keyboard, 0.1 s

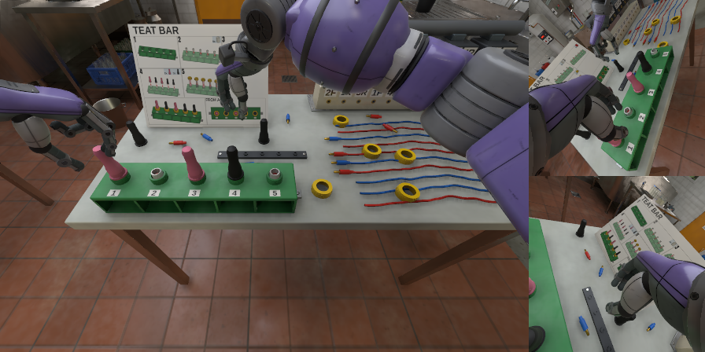R -68 271 433, 0 100 -1, -64 1 76, 32, tips 15 24 125, 23 70 125, 7 71 125, -10 40 66. L -289 241 248, 0 100 0, -65 0 -76, 32, tips 15 -23 125, 23 -70 125, 6 -71 125, -10 -40 66. Base. Head 0 50. Camera 1243, 0 77 64, 100 0 0

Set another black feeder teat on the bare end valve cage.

R> d13 f7 w18 e3 L> x1
